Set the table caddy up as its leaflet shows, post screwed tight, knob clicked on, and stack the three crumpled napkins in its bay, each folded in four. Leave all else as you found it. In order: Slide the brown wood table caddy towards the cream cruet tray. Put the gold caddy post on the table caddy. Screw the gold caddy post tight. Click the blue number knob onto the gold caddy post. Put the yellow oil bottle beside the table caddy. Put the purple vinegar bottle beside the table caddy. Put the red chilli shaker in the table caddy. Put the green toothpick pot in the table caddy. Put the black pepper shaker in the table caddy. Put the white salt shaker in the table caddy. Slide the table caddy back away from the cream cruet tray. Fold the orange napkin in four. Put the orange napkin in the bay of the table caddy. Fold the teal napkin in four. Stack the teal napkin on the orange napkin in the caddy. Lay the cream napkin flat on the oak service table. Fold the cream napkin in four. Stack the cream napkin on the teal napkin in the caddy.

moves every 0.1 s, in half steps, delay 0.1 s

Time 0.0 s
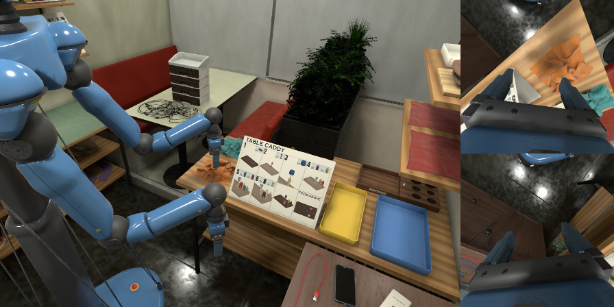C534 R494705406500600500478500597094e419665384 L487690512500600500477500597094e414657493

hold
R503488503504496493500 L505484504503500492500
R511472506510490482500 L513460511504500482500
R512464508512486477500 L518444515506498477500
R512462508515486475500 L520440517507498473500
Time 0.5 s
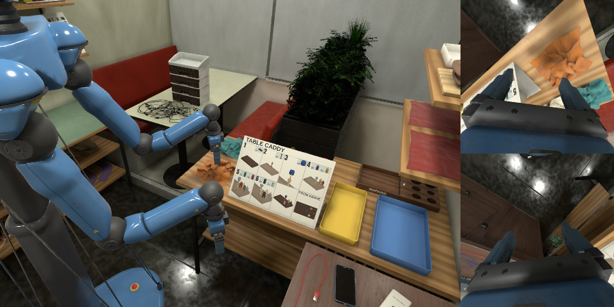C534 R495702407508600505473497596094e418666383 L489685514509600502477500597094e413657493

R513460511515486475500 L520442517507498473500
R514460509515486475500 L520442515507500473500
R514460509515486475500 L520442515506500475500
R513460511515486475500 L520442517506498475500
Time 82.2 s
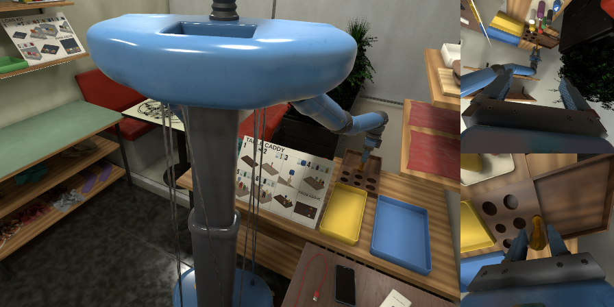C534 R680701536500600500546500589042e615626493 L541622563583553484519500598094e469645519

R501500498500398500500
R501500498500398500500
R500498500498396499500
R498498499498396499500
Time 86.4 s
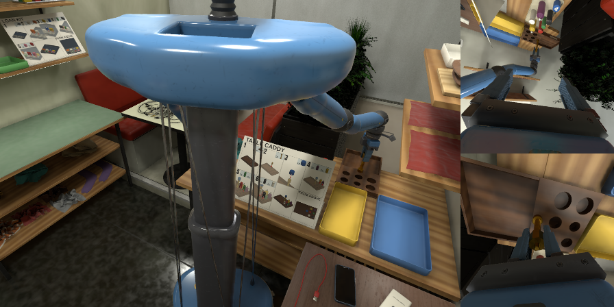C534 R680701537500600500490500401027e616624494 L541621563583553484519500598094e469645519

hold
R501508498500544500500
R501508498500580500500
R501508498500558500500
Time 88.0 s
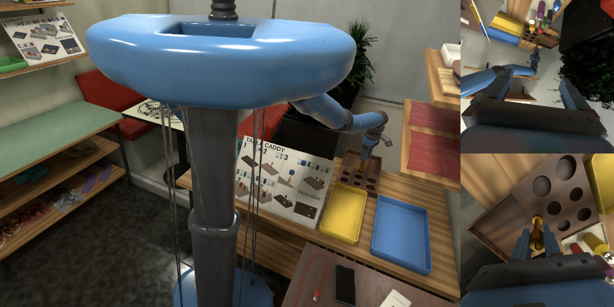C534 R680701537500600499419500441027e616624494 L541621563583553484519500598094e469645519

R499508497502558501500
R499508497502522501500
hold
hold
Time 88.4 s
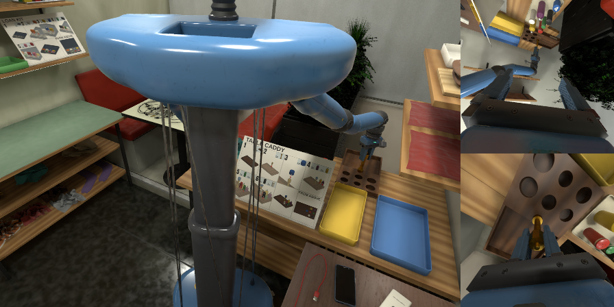C534 R680701537500600499404500472027e616624494 L541622563583553484519500598094e469645519

R499508497502544501500
R499508497502580501500
R499508497502558501500
R499508497502522501500
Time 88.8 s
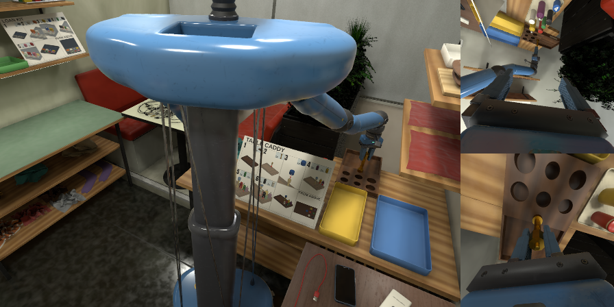C534 R680701537500600500400500509027e616624494 L541622563583553484519500598094e469645519

hold
hold
R499508497500544500500
R499508497500580500500
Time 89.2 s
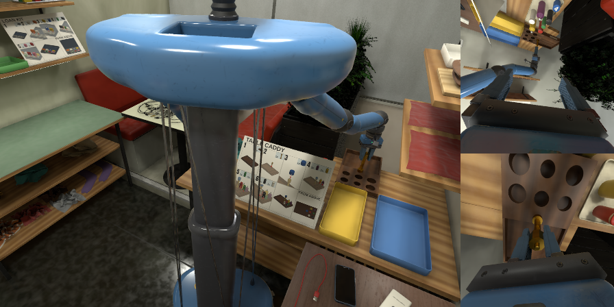C534 R680701537500600500401500515027e616624494 L541622563583553484519500598094e469645519

R499508497502560501500
hold
hold
hold
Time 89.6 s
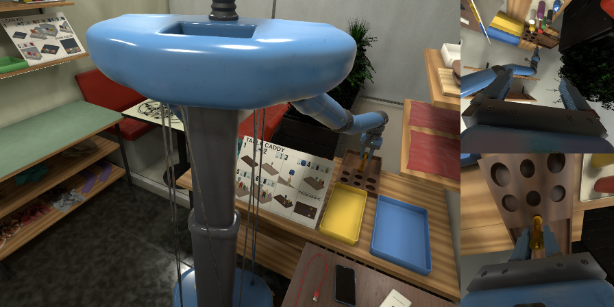C534 R681701537500600500412500547027e616624493 L541622563583553484519500598094e469645519

R499508497500512500500
R499508497500520500500
R499508497500516500500
hold
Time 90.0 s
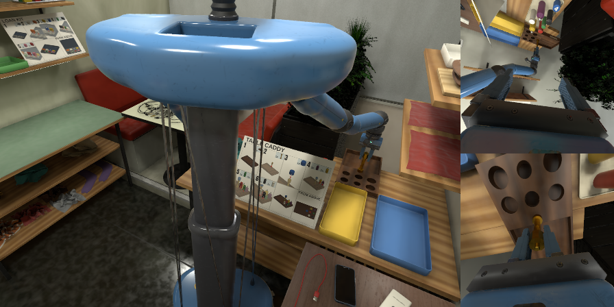C534 R680701536500600500415500553027e616624493 L541621563583553484519500598094e469645519

hold
R501508498500514500500
R501508498500522500500
R501508498500518500500
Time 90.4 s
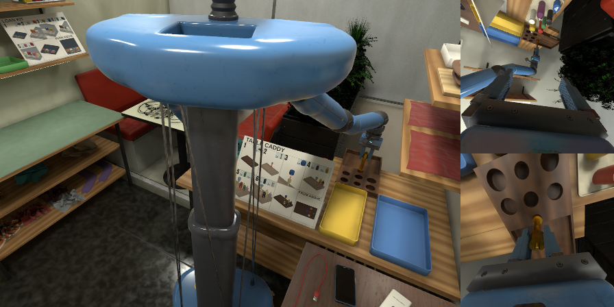C534 R680701536500600500419500558028e616624493 L541621563583553484519500598094e469645519

hold
hold
R500508500500514500500
R500508500500522500500
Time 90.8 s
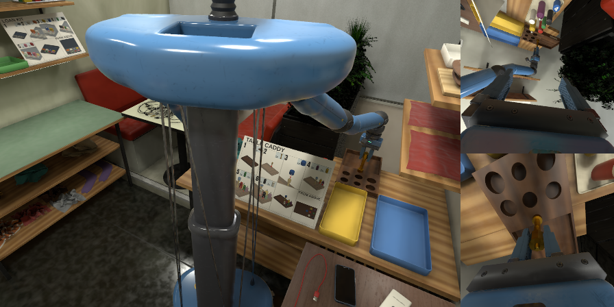C534 R680701537500600500423500563027e616625493 L541621563583553484519500598094e469645519

R499508497499518502500
hold
hold
R499508497500514500500
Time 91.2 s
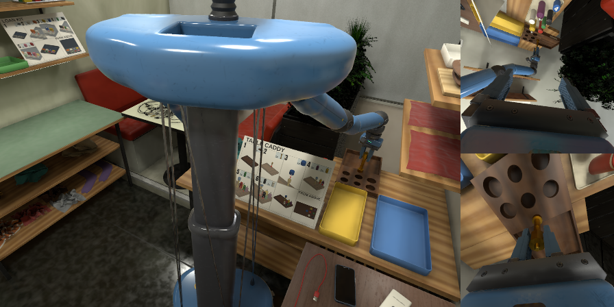C534 R680701537500600500427500568027e616624493 L541621563583553484519500598094e469645519

R501508498500522500500
R501506498500518500500
hold
hold
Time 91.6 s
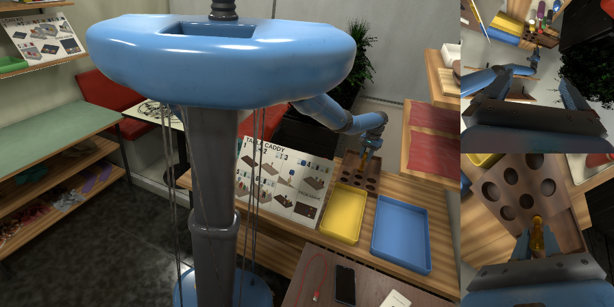C534 R680702536501600500433500574027e616625493 L541621563583553484519500598094e469645519

R501506498499522502500
R501506498499538502500
R501506498500530500500
hold
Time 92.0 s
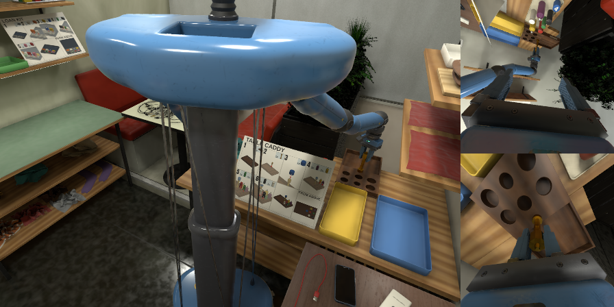C534 R680702537500600500445500583028e616624494 L541621563583553484519500598094e469645519

hold
R499502497499506502525
R499498497
hold
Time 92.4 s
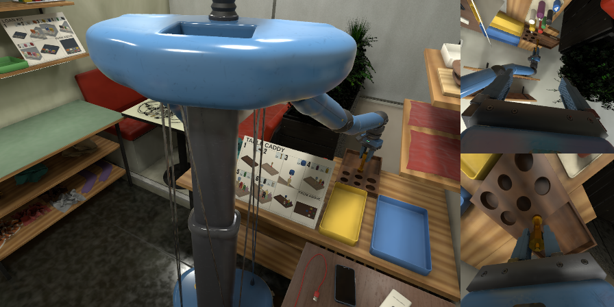C534 R680702536500600500447500584027e616625493 L541622563583553484519500598094e469645519

hold
hold
hold
hold
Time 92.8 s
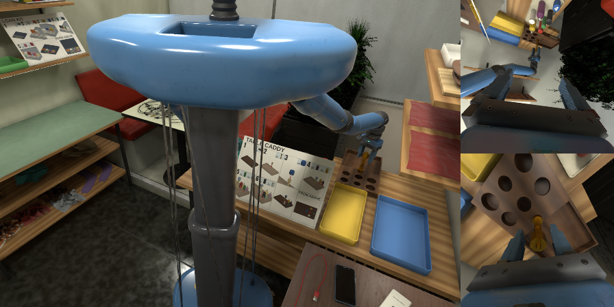C534 R680701536500600500448500586052e616625493 L541621563583553484519500598094e469645519

hold
hold
hold
R500470500
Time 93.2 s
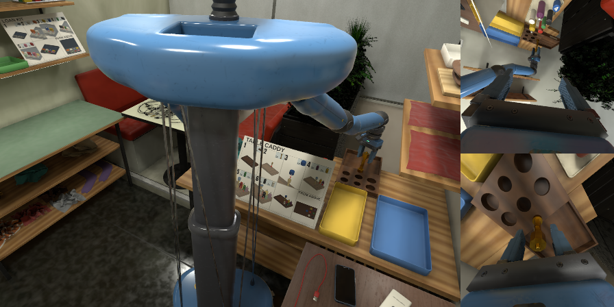C534 R680701536500600500448500586052e616625493 L541622563583553484519500598094e469645519

R500440500
R498430499
R498434499
R500460500500500500500
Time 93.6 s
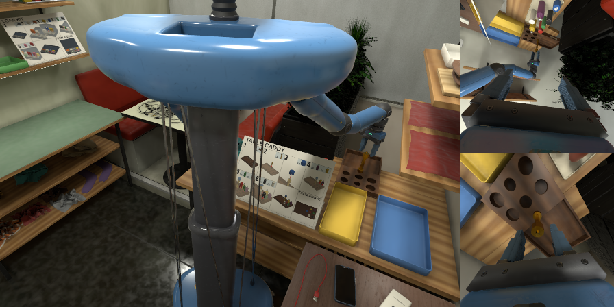C534 R680689536500600500448500586052e614627492 L541622563583553484519500598094e469645519

hold
R500500500
hold
B498501500
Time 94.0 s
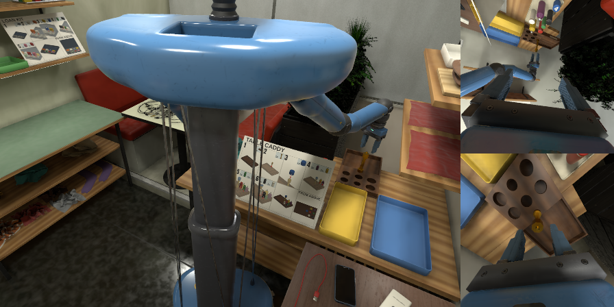C534 R680686536500600500448500586052e614627492 L541622563583553484519500598094e469645519

B490504500
B477508500
B467512500
B465513500
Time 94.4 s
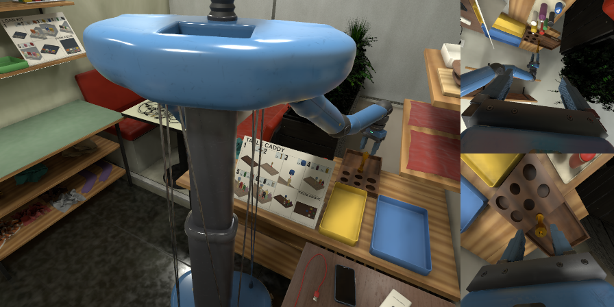C534 R678687532499600499448500586052e612627488 L539623559583553484519501598094e467645514

B474510500
B489504500
hold
hold
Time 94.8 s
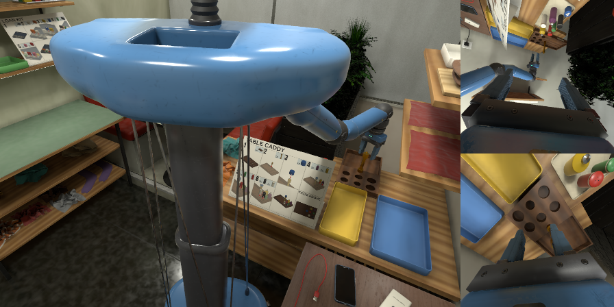C534 R670684518501600501448499586052e606627477 L531620544584552485519499598094e461645504

hold
hold
hold
hold
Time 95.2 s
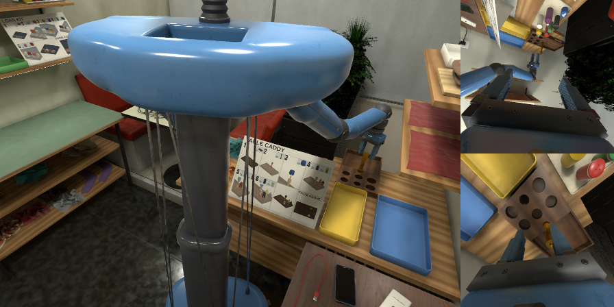C534 R674688525499600499448500586052e606627478 L535623552583553484519501598094e461645505

hold
hold
hold
hold
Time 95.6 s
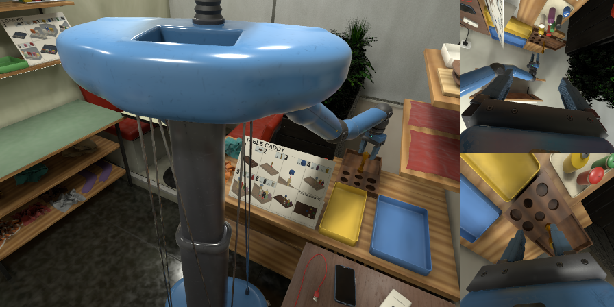C534 R672685521500600500448500586052e606627478 L532621548583553484519500598094e461645504

hold
hold
hold
hold
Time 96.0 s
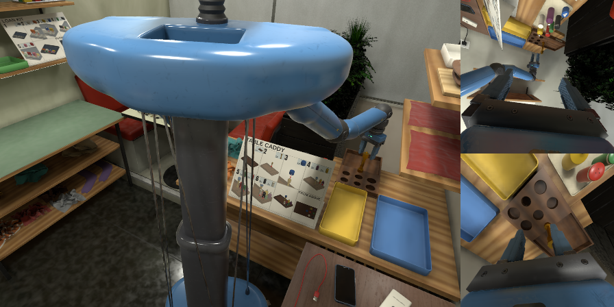C534 R673686523500600500448500586052e606627478 L534622550583553484519500598094e461645505

hold
R481504532500504500500
R461508561500506500500
R450510568500506500500
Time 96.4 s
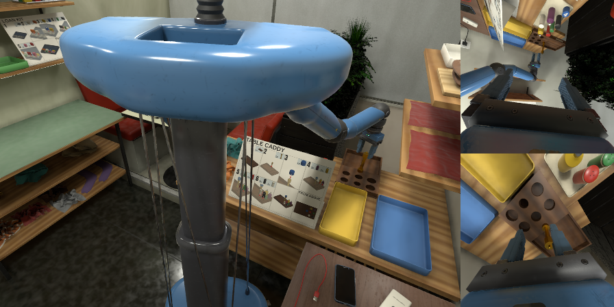C534 R669686526500600500450500587052e605628479 L533621549583553484519500598094e461645504

R445510564500506500500
R442508559500508500500
R441508556500508500500
R442510554500506500500
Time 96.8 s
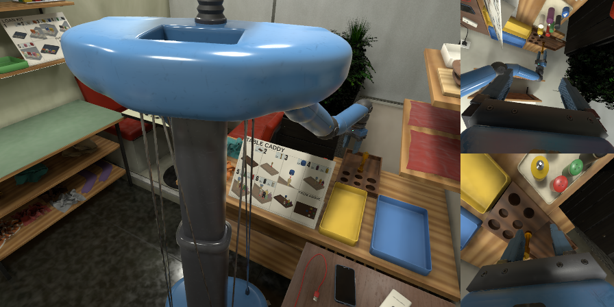C534 R657689540500600500455500589052e599628486 L533622549583553484519500598094e461645505

R440512554500506500500
R438512553502506501500
R437512550502508501500
R432512547500508500500
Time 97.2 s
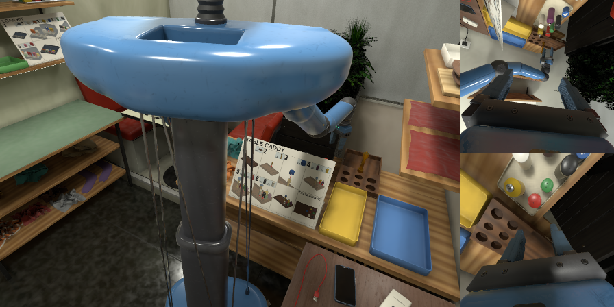C534 R642692554500600500460500592052e591630492 L533622549583553484519500598094e461645505

R431510542500508500500
R430510540500508500500
R428510537500508500500
R426514532502506501500
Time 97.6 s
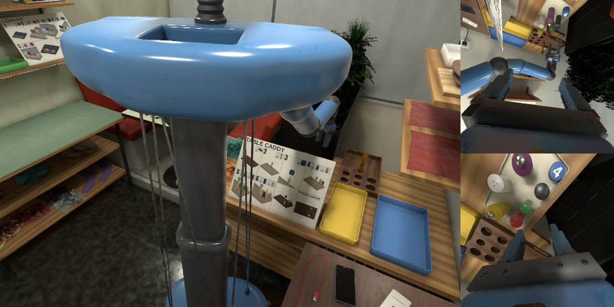C534 R626694563500600500466501594052e583632496 L533622549583553484519500598094e461645505

R425516529502508501500
R426520526500508500500
R428526520500508500500
R432540513
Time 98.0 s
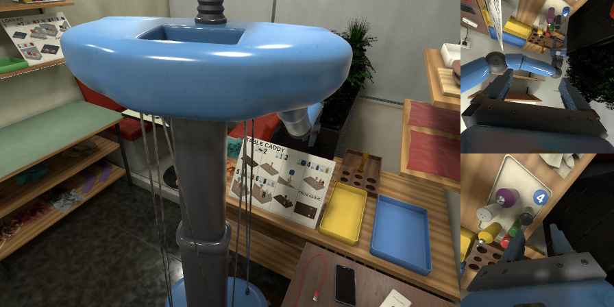C534 R612698568500600500471500596052e576635496 L533622549583553484519500598094e461645505

R442552508
R458564500
R475566494
R488544492
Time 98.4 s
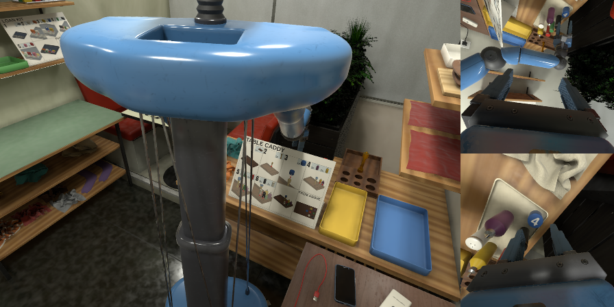C534 R600711569500600500472500596052e570637496 L533622549583553484519500598094e461645505

hold
hold
hold
R500512500
R500528500
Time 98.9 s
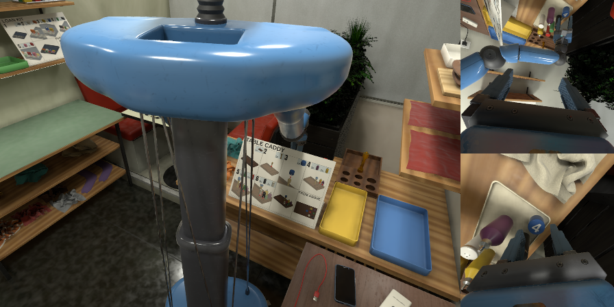C534 R599715568500600500472500596052e570637496 L533622549583553484519500598094e461645505

R503532499
R503530499
R500530500499500502500
R500530500
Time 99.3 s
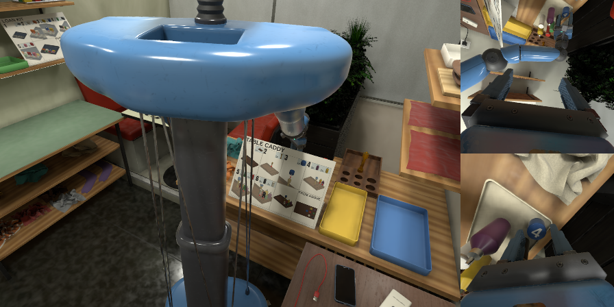C534 R600721568500600500472500596052e571635498 L533622549583553484519500598094e461645505

R502516501
R500504500
hold
hold
R500500500500500500460
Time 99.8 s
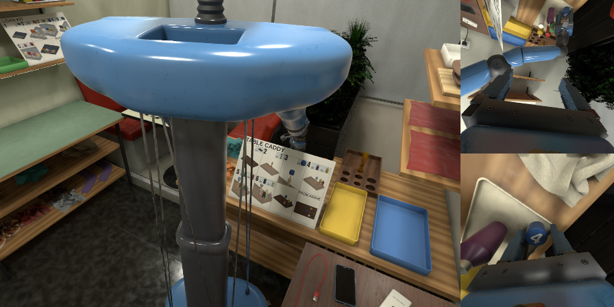C534 R600725568499600500472500596052e573631502 L533622549583553484519500598094e461645505

R500500500500500500460
R500498500500500500460
R501498498500500500460
R500498500500500500461
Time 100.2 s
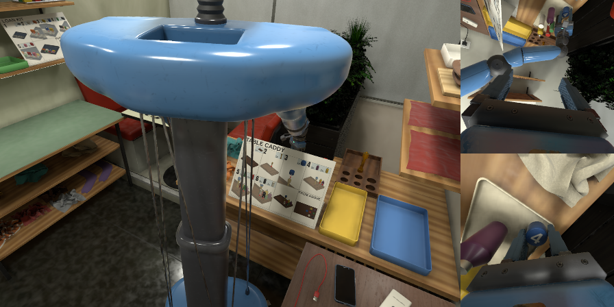C534 R600725568499600499472500596039e573630502 L533622549583553484519500598094e461645505

hold
hold
hold
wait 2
R501468503
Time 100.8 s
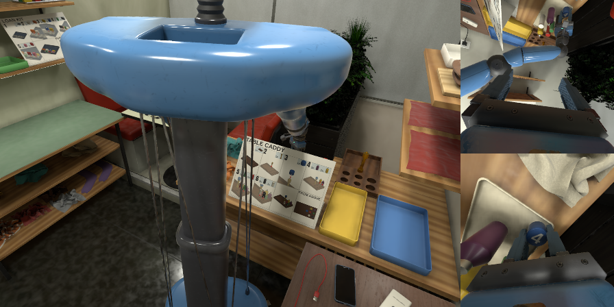C534 R600725568499600499472500596038e573630502 L533622549583553484519500598094e461645505

R503434503
R505422504
R510420508500500500500
R520422511
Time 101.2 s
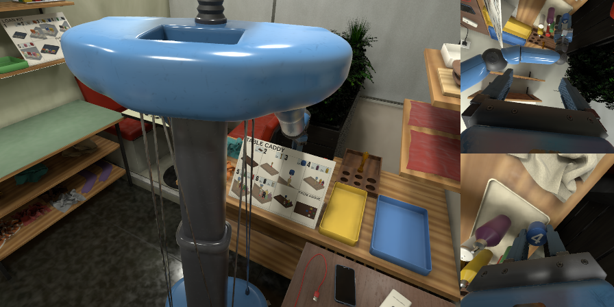C534 R601712570500600500472500596038e571636497 L533622549583553484519500598094e461645505

R530426512
R544438506500496500500
R557450494500492500500
R566462480500492500500
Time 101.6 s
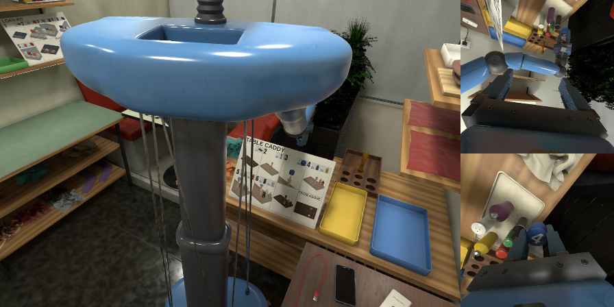C534 R607698571500600500471500596038e574634499 L533622549583553484519500598094e461645505

R570470473500492500500
R572476469500492500500
R571482465498494499500
R568484462498494499500
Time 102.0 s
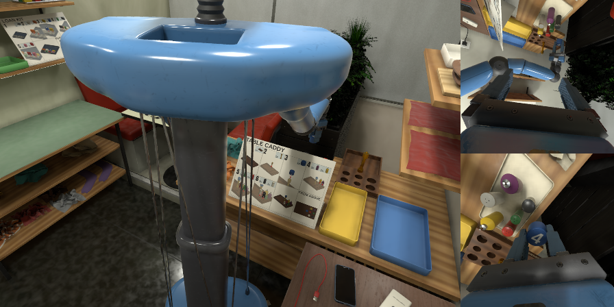C534 R622691566499600500465499594038e582631498 L533622549583553484519500598094e461645505

R565482458501494498500
R564484454501494498500
R563484450500494500500
R562482449500494500500
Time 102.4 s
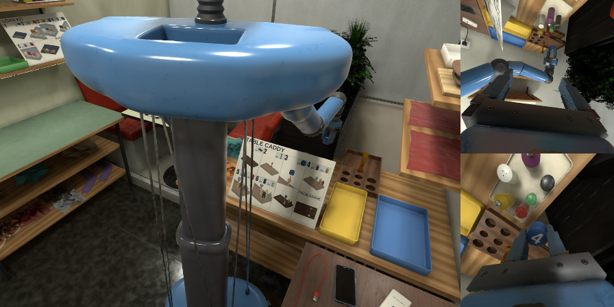C534 R637688557500600500460500592038e589630494 L533622549583553484519500598094e461645505

R558484448500494500500
R556486445500494500500
R557486443500494500500
R553486442498494499500
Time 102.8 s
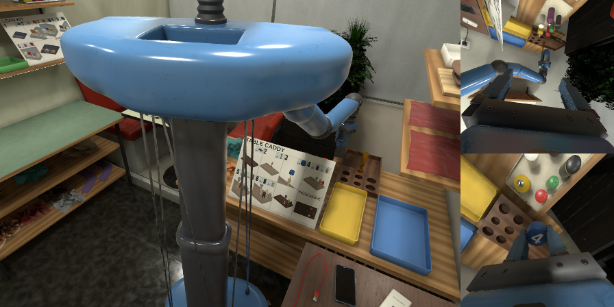C534 R651684546499600500456499590038e595630488 L533622549583553484519500598094e461645505

R551486441498494499500
R550488439500494500500
R551490437500494500500
R548494434500494500500
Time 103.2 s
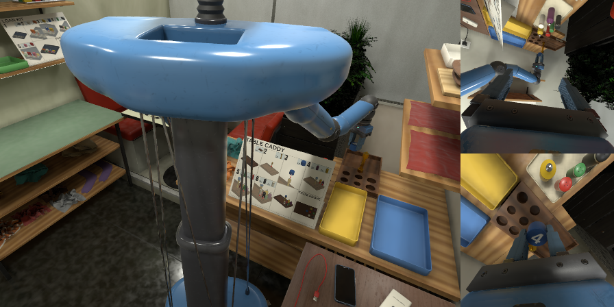C534 R664681531499600500451500587038e602629481 L533622549583553484519500598094e461645505

R543494436500494500500
R526496460
R509498486498498499500
hold
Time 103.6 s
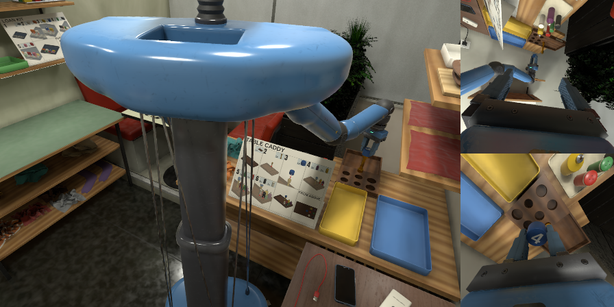C534 R671680520499600500449499586038e605629477 L533622549583553484519500598094e461645505

hold
hold
hold
B501500500
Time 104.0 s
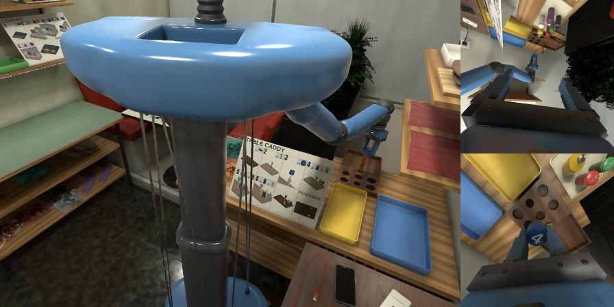C534 R671680520500600499448500585038e605629477 L533622549583553484519500598094e461645505

B506498500
B514495500
B521492500
B525491500
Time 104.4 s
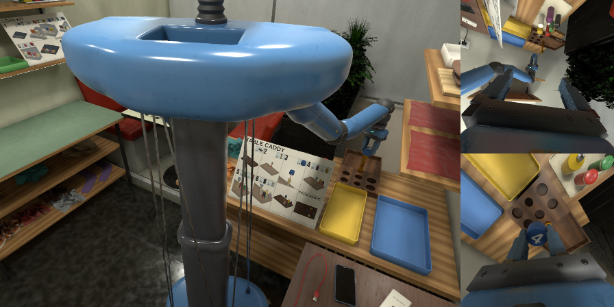C534 R673679523500600500448500585038e608629482 L534621551584553484519499598094e464645509

B525491500
R503502503500500500500 B522492500
B516494500
B509497500
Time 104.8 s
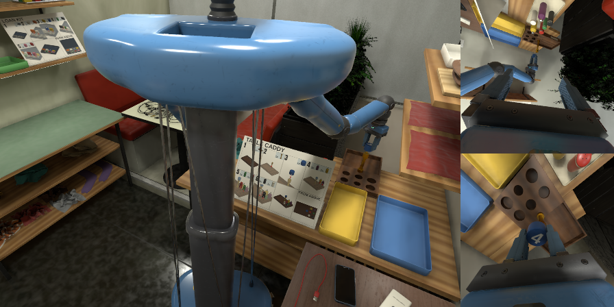C534 R680681535499600499448500585038e613629491 L541622564583553484519501598094e469645519

hold
hold
hold
hold
